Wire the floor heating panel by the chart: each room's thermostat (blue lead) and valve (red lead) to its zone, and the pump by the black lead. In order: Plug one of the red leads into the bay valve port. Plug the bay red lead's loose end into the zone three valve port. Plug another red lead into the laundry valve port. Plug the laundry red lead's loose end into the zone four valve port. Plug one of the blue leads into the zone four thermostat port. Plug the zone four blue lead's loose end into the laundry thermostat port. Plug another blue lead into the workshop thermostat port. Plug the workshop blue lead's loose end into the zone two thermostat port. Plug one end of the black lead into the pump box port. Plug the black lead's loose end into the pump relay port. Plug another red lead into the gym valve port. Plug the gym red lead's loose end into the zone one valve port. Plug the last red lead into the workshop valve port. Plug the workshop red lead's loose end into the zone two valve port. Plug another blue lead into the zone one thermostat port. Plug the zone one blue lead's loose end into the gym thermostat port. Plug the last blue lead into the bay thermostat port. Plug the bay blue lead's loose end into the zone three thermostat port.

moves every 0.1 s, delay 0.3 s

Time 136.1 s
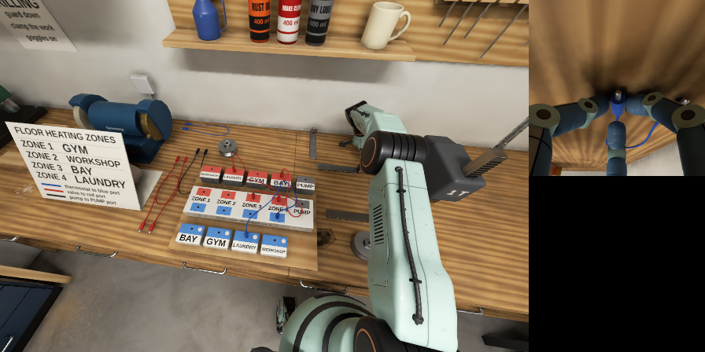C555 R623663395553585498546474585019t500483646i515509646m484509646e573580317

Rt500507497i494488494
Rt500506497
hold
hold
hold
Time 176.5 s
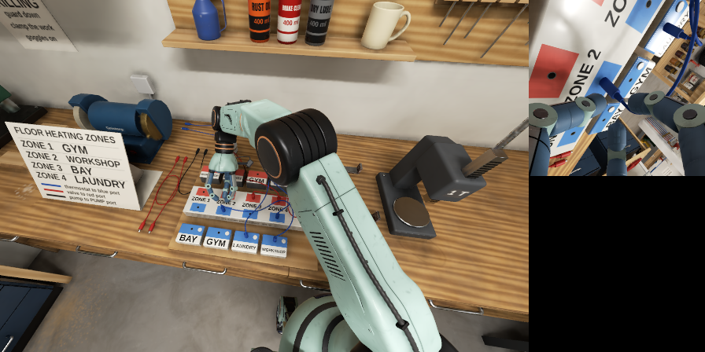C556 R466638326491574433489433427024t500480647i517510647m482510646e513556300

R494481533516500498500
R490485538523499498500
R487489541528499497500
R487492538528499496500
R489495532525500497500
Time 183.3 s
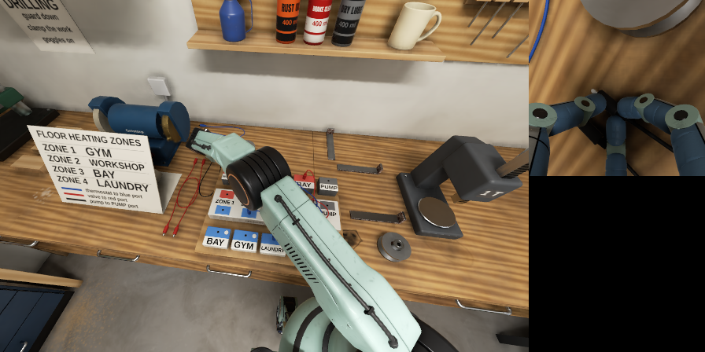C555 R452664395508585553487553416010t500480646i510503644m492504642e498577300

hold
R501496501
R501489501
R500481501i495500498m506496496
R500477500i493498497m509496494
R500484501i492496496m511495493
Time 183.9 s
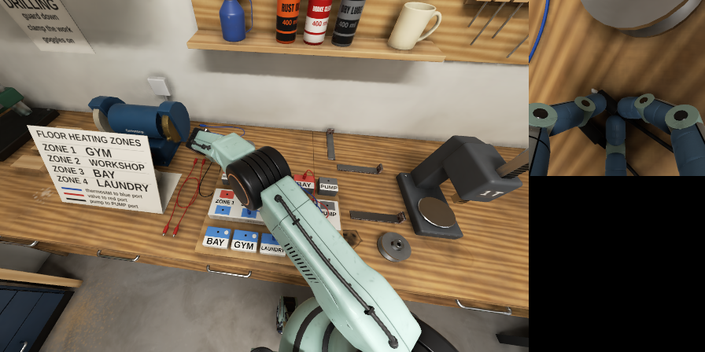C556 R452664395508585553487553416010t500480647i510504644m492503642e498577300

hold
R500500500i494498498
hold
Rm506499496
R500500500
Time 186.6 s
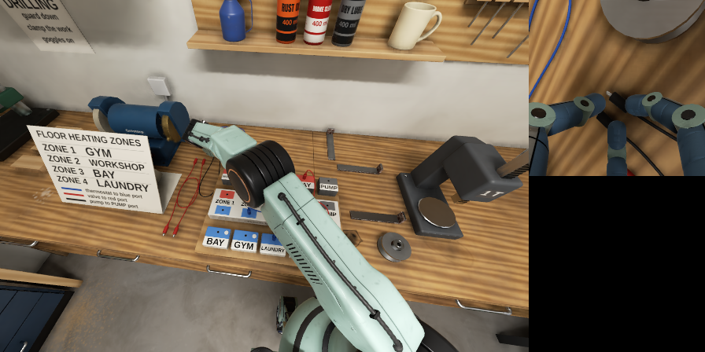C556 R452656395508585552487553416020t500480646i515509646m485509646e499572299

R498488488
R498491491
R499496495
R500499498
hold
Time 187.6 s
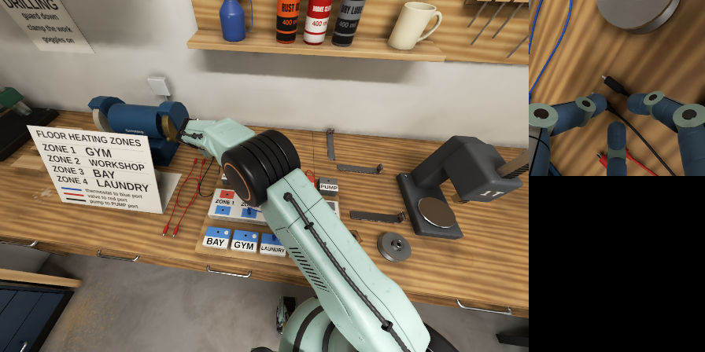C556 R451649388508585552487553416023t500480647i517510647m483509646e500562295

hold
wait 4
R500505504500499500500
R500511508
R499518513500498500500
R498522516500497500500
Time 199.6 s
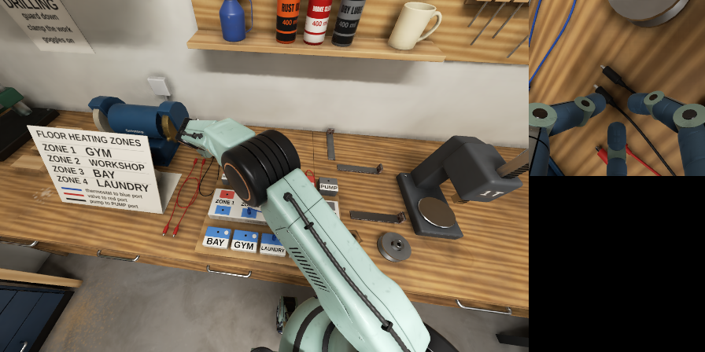C556 R449650388504585553493553415024t500480647i517510647m483510646e500562295

R503523517501503500500
R502521511
R501517506
R500512502
R500508501
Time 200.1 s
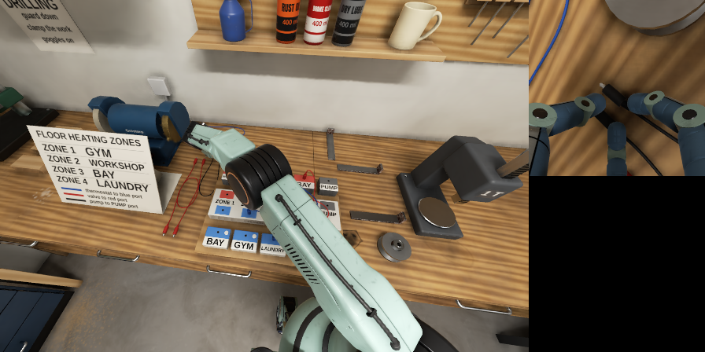C556 R451660396507585552489553416024t500480647i517510647m483510646e498575299

R500506500
hold
Rm499502501
Ri500503501m499503502
Ri500504501
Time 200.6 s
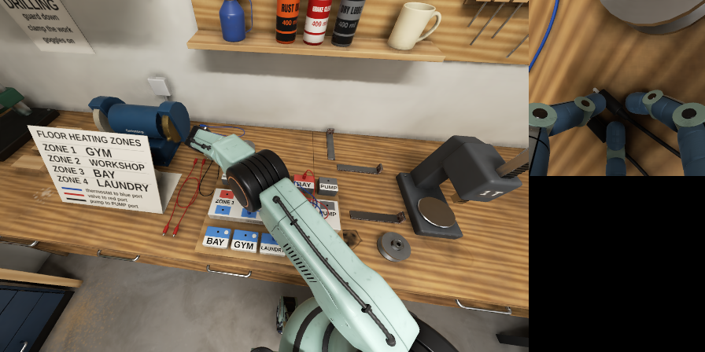C555 R450664397507585553489553416022t500480647i517508646m484508646e498580301

Ri491497501m508497501
Ri485494494m517492491
Ri487494494m515493491
Ri491497494m512495491
Ri493499497m508498495
Rt500501500i493500498
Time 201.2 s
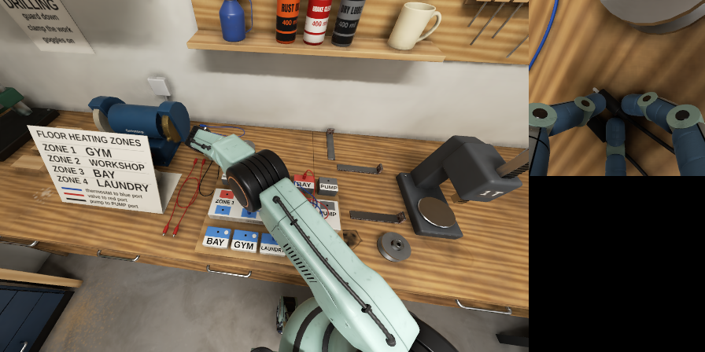C555 R451664397507585553489553416012t500480647i511504645m490505645e498580301

R500501500m507499497
hold
hold
hold
R500495500
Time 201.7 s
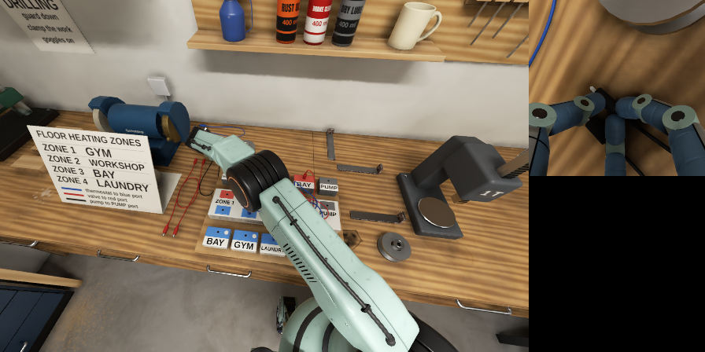C556 R451664397507585553489553416009t500479647i509502644m493502642e498580301

R500489500
R500481500
R500477500
R500484500
R500494501
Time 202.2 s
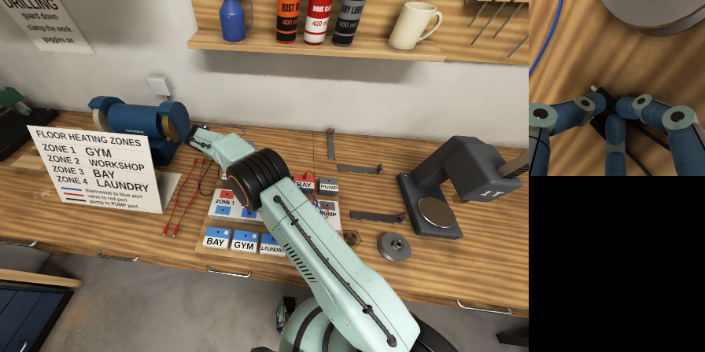C556 R451662397507585553490553416008t500480647i509503644m493502642e498579300

hold
R500500500
Rt500492500
hold
hold
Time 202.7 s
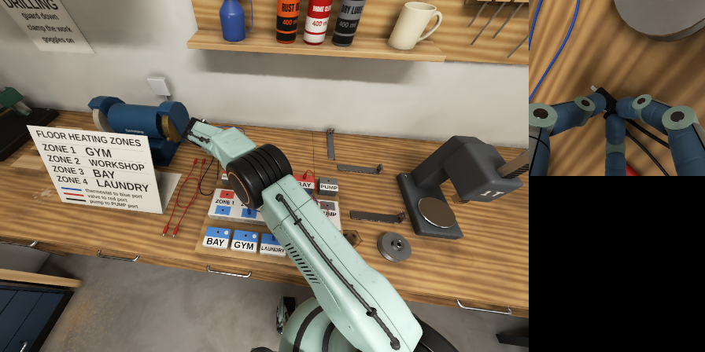C556 R451656397507585553489553416008t500480647i509503644m493502642e499575300

hold
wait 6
Rt500507500
hold
hold
hold
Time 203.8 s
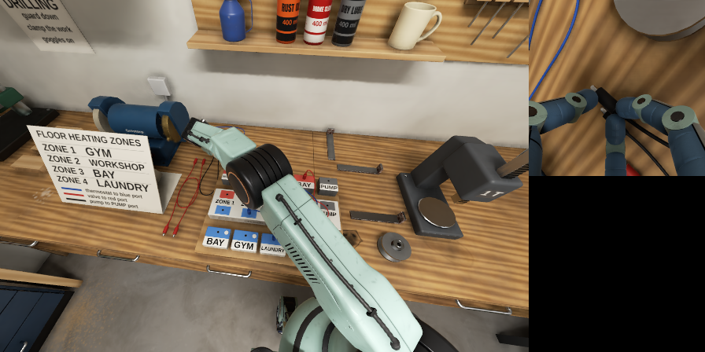C556 R451656397507585553489553416014t500472647i509503644m493502642e499575300

hold
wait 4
Rt500508500i484493490m515493489
Ri484493489
Ri484494490
Rt500509498i485498491
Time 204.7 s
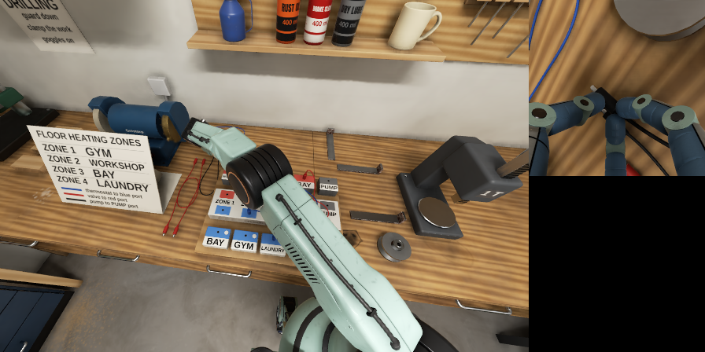C556 R451656397507585553489553416009t500479647i509503644m493502642e499575300

Rt500510497i486499492
Rt500512495
Rt500511494m515493488
hold
hold
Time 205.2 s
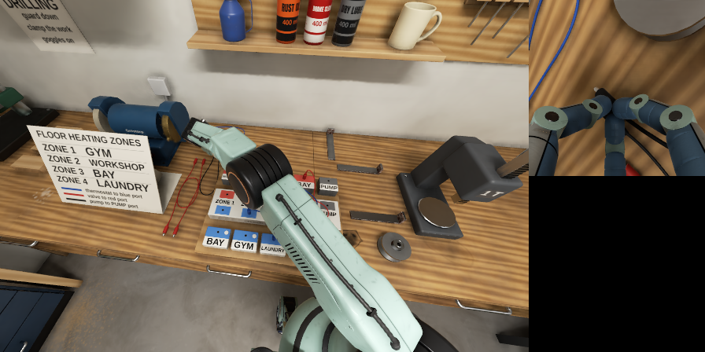C556 R451656397507585553489553416003t500486648i508500643m494502642e499575300

hold
R500496499
R500492497499500501500
R501484491498501502500
R502478484498501502500
R502470475497501503500
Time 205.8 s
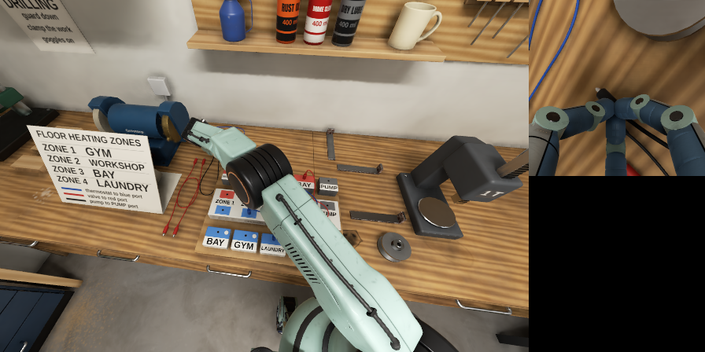C556 R451655397507585553489553416001t500490646i508501643m494502642e499574300

R502465467495501505500
R503461461494501506500
R503460459494501506500
R503461460494501506500
R504462461494501506500
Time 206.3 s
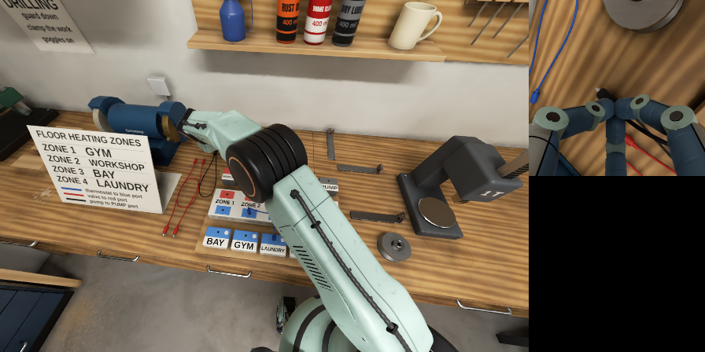C556 R451643386502587549485549414001t500490646i508501643m494502642e503556294

R508463464493503505500
R514466469492505504500
R523470479491509503500
R532473488491513503500
R541477497490517502500
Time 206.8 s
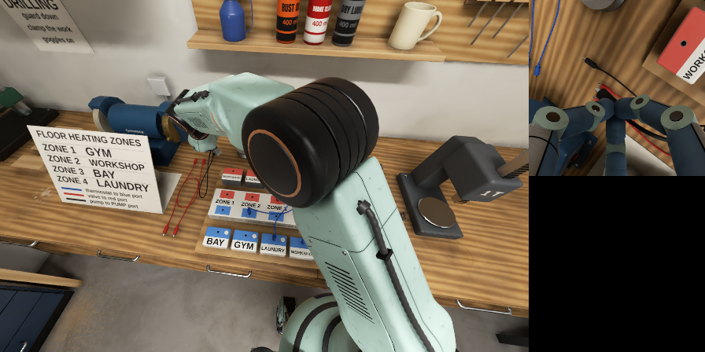C556 R453622365493591541478538410001t500490646i508501643m494502642e513533280

R549480504488520502500
R552482508488522502500
R554483509488523503500
R554482508489523504500
R555483507489522505500
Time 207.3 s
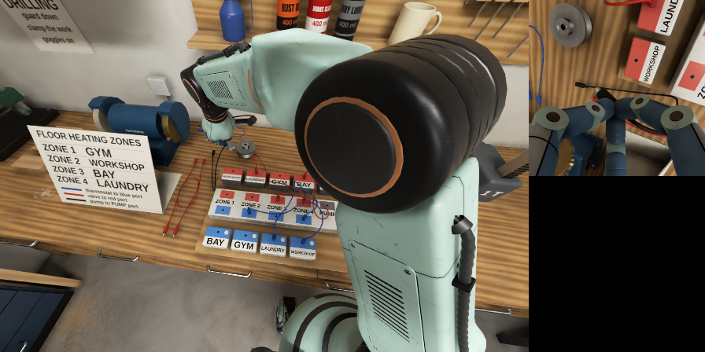C555 R472608358496596526453521414001t500490646i508501643m494502642e524523275

R554482508490522506500
R553483508490522506500
R554483508491523507500
R554483508492523508500
R555483507493523509500
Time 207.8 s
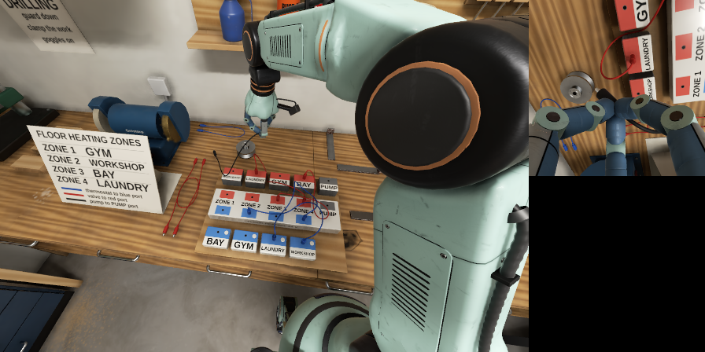C556 R501599362494599508421500439001t500490646i508501643m494502642e537521277

R554483506494523509500
R554483506495523510500
R554483507496523510500
R555483507496523510500
R554484506497523511500
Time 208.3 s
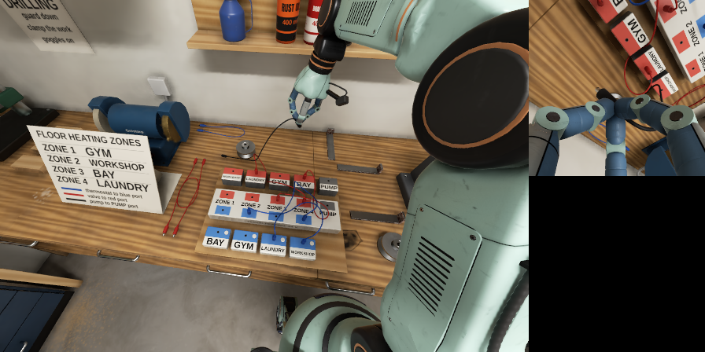C556 R530590365479598500404479479001t500490646i508501643m494502642e551520278

R554484506499523511500
R554483505500523511500
R555483505501524511500
R553484505502524511500
R550486504503523510500
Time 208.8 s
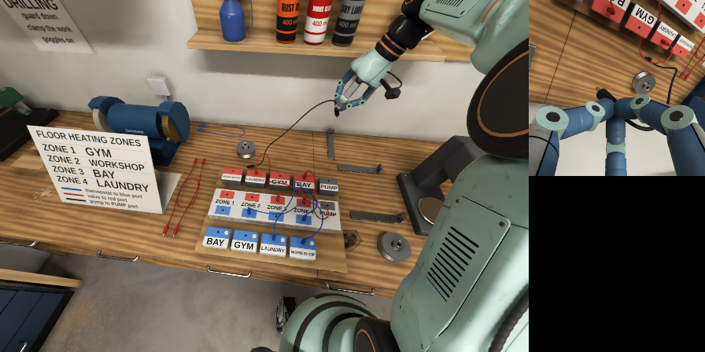C556 R559580368461592508411460521001t500490646i508501643m494502642e564521278

R546490503503522510500
R534500499504519508500
R520510494503516506500
R501522488503511504500
R488534484502507502500
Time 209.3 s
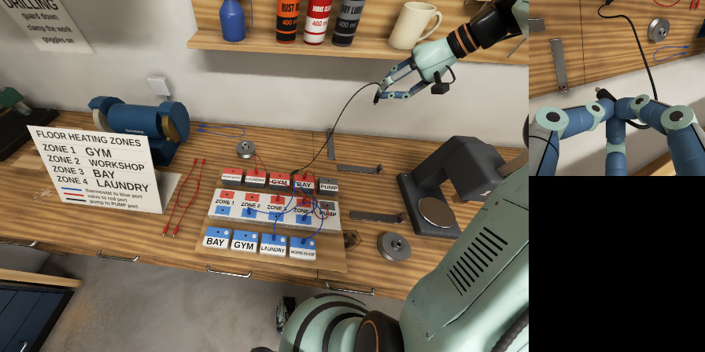C556 R587572371451582531438443553001t500490646i508501643m494502642e576521275

R479541480501505501500
R475544479501503501500
R473545479501503500500
R474546479500503500500
R473546478500502501500
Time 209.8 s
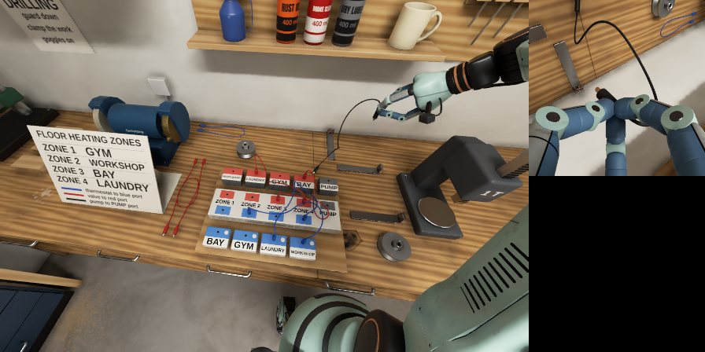C556 R587586365452576544454435561001t500490646i508501643m494502642e573515265

R474545479501502501500
R476544481501503501500
R479543483
R485542487500501500500
R490537491500501500500
